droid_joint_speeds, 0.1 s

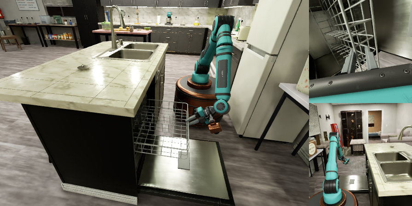R joints -49 41 101 -62 62 46, 706 483 513, 57 -54 -62, -45 43 -78, 23. Camera 1331 1000 1131, -48 -71 -52, -83 55 2

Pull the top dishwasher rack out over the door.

[0.00, -0.01, 0.01, 0.00, 0.00, 0.01, 0.62]
